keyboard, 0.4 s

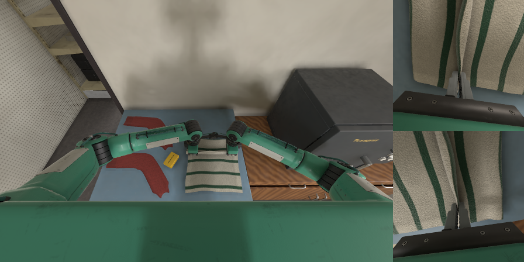R 175 719 368, 0 100 1, 5 -1 100, 4. L -15 718 367, 1 100 -1, -4 -1 -100, 5. Base. Head 0 54. Camera 1569, 0 81 58, 100 0 0

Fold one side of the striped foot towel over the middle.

R> s1 z10 L> r1 s2 z10
